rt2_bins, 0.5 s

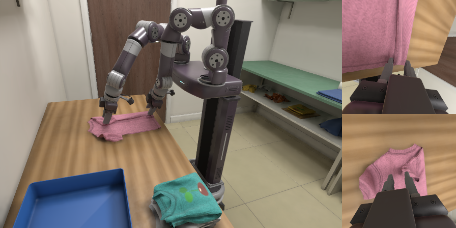R 530 48 842, 24 -28 -93, -3 -96 28, 31. L 296 -8 832, 16 -49 -85, -5 -87 49, 32. Base. Camera 581 964 1326, -35 -82 -45, -93 37 5

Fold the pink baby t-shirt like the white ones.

0 114 112 162 153 139 130 161 136 147 156 136 129 128 159 128 128 128
